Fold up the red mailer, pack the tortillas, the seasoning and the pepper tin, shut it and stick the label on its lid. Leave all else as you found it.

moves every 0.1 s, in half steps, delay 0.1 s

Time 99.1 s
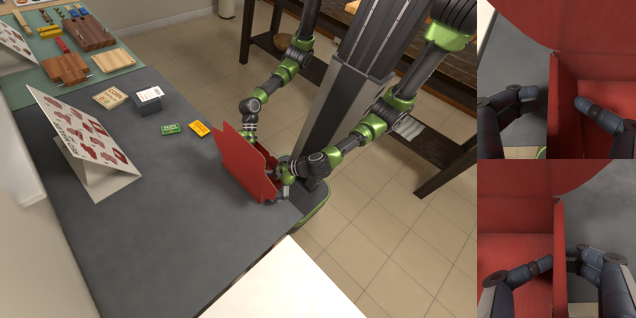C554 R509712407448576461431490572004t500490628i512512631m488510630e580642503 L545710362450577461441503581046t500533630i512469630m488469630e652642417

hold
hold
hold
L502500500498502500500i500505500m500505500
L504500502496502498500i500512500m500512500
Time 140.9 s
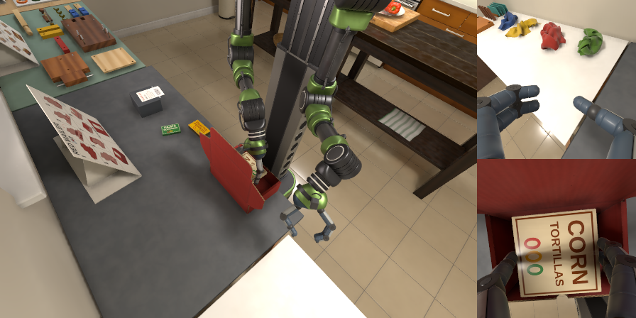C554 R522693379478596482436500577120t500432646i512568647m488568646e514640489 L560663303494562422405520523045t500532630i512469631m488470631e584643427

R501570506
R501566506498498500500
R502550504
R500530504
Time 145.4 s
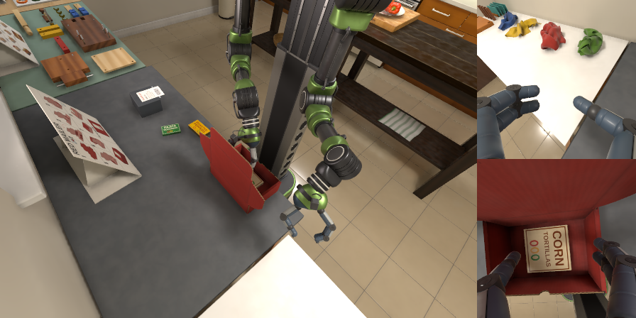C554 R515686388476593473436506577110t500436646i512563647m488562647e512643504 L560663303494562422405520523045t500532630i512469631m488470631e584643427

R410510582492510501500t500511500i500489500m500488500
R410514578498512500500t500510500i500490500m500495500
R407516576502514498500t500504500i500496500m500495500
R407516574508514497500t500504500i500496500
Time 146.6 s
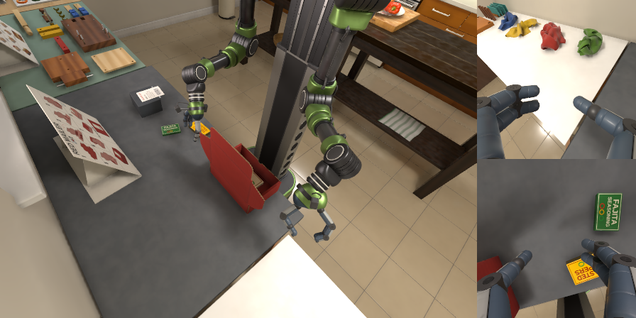C554 R463694428480597487458503591076t500453646i512546647m488546647e519642520 L560663304494562422405520523045t500532630i512469631m488470631e584643427

R401506573511512487500
R403508572509510487500
R411512570505508487500
R439508549503504492500
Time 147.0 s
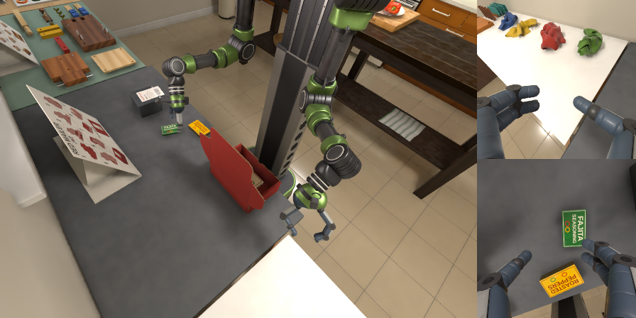C554 R445695441488599495465500594077t500453646i512546647m488546647e514643512 L560663304494562422405520523045t500532630i512469631m488470631e584643427

hold
hold
hold
hold
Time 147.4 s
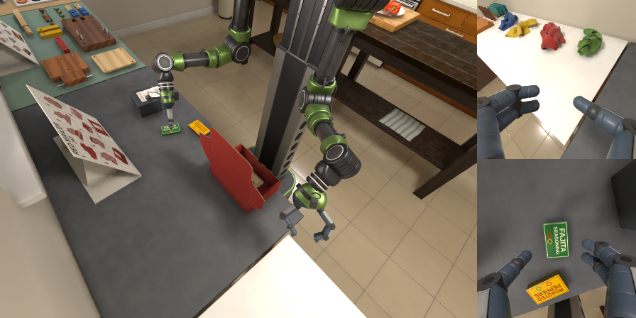C554 R437697447492600497466501594077t500453646i512546647m488546647e510643510 L560663304495562422405520523045t500532630i512469631m488470631e584643427

hold
hold
R500500500
R500500500
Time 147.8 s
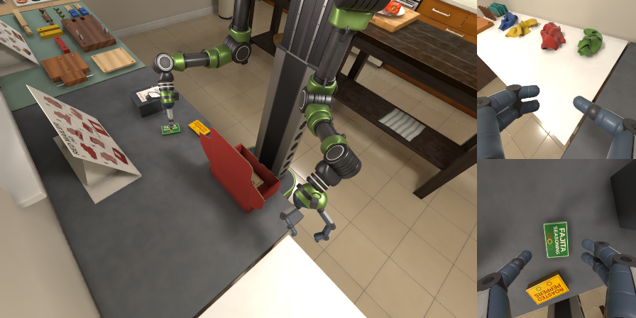C554 R438696447492600497466500594077t500453646i512546647m488546647e510643510 L560663304494562422405520523045t500532630i512469631m488470631e584643427

R500500500
hold
hold
R500530500500502500500
R500558500
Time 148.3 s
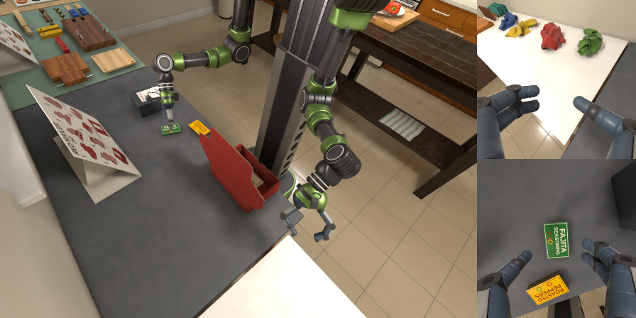C554 R437697446491600497466500594077t500453646i512546647m488546647e510643510 L560663304494562422405520523045t500532630i512469631m488470631e584643427

R502572502
R502562502500500500500
R502544502
R502528502
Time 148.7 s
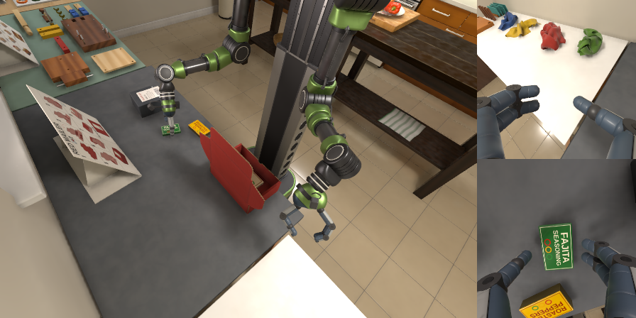C554 R437709446492600497467500594077t500453646i512546647m488546647e510643509 L560663304494562422405520523045t500532630i512469631m488470631e584643427

R500518502
R500514502
R500510502
hold
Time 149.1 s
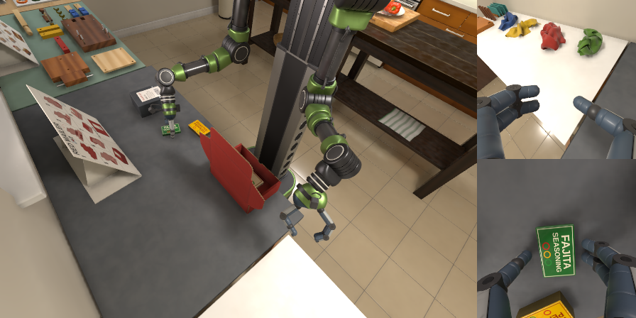C554 R437712446492600497467500594077t500453646i512546647m488546646e509643509 L560663304494562422405520523045t500532630i512469631m488470631e584643427

hold
R502502502t500503500i500496500m500495501
Rt500511500i500488500m500488501
hold
Rt500511500i500488500m500488500
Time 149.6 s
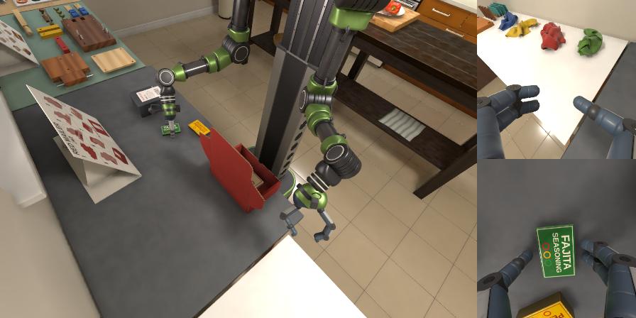C554 R437712446492600498467499594071t500456646i512543647m488545647e509643509 L560663304494562422405520523045t500532630i512469631m488470631e584643427

Rt500510500i500495500m500488500
Rt500506500i500495500m500488500
Rt500505499i500495499m500499500
Rt500513496i500486497m500494499
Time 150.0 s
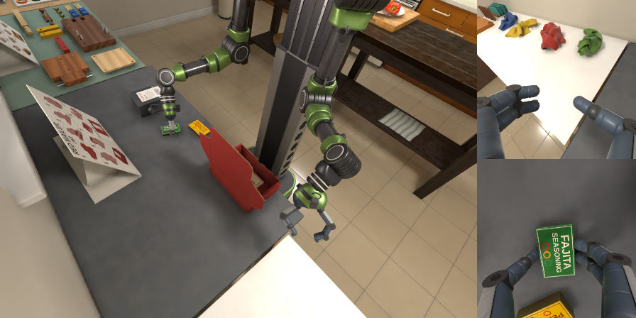C554 R437712446492600498467499594052t500466646i512535647m488535647e509643509 L560663304494562422405520523045t500532630i512469631m488470631e584643427

Rt500522493i500480495m500487497
Rt500523493i500478495m500484497
Rt500523493i500476494m500482497
hold
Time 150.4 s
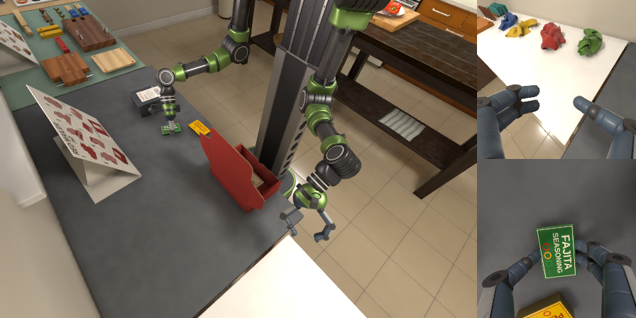C554 R437712446492600498467499594049t500469645i512534647m488535646e509643509 L560663304494562422405520523045t500532630i512469631m488470631e584643427

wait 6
R532478483496500502500
R565456463494498505500
R589442448493496507500
R599444445491496507500
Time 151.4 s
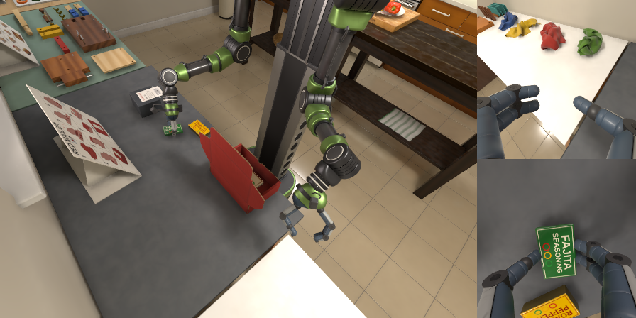C554 R442709443490599496467500594048t500469645i512534647m488535646e512643511 L560663304495562422405521523045t500532630i512469631m488470631e584643427

R603450443490494505500
R603454443488492503500
R600458441488490503500
R600460441488488503500
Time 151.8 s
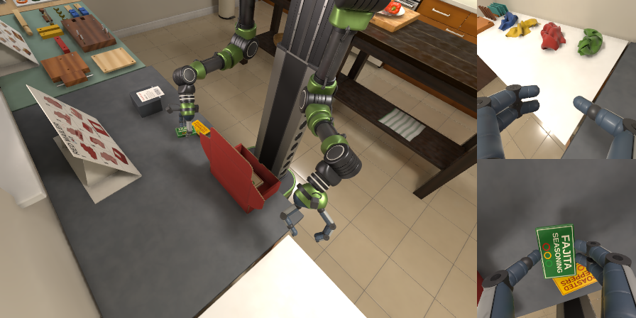C554 R460700433486599491463503593048t500469645i512534647m488535646e519642518 L560663304495562422405520523045t500532630i512469631m488470631e584643427

R602462441490486501500
R604462439490486501500
R604464437492484501500
R602468437492484501500
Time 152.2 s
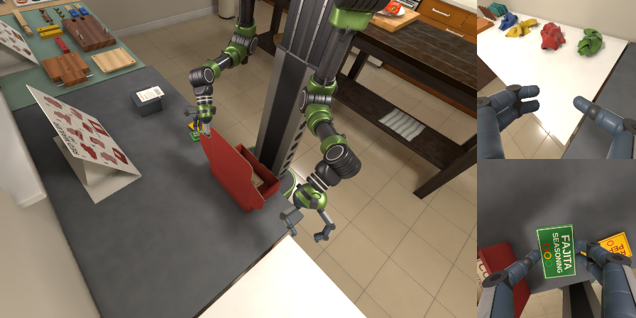C554 R478693422486598484456508590048t500469645i512534647m488535646e518642523 L560663304495562422405520523045t500532630i512469631m488470631e584643427

R600470433494484499500
R599474429496484498500
R599478425500484498500
R597482424502484498500
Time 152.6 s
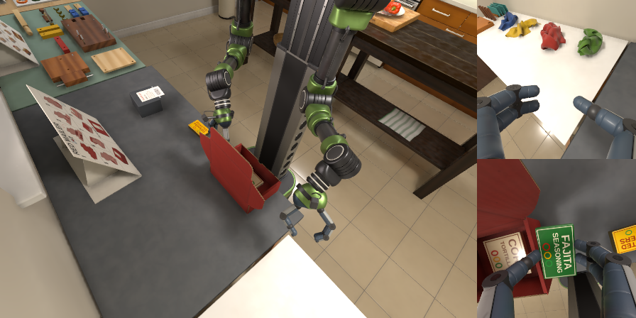C554 R497688409487597480448511585048t500469645i512534647m488535646e514642520 L560663304495562422405520523045t500532630i512469631m488470631e584643427

R594486420504484498500
R592492416506486495500
R587498410510488495500
R583506409514490495500
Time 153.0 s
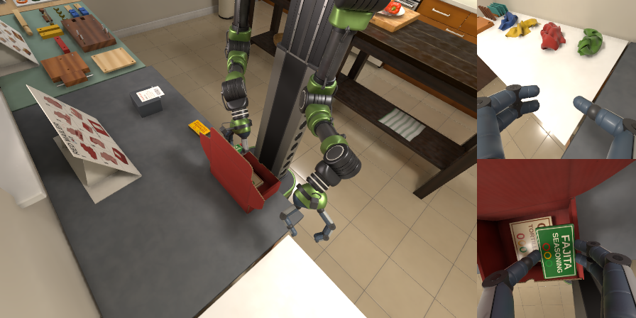C554 R514685395489598481440509579048t500469645i512534647m488535646e512643505 L560663304495562422405520523045t500532630i512469631m488470631e584643427

R577516406520490496500
R567524411520492496500
R546518439514496497500
R521508474
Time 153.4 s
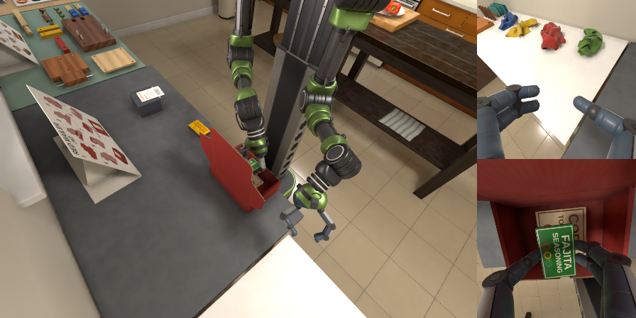C554 R528688378492599492435502576048t500469645i512534647m488535646e514638482 L560663304495562422405520523045t500532630i512469631m488470631e584643427

hold
R498496504
hold
hold
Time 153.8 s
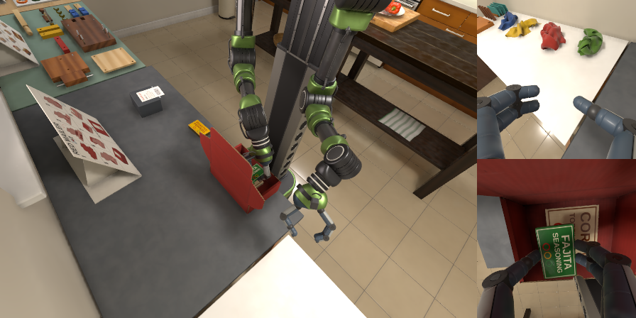C554 R531689374493600494435500576048t500469645i512534647m488535646e515637477 L560663304494562422405520523045t500532630i512469631m488470631e584643428

hold
R502530500i500475493m500483496
R502560502500502500500
R502580504
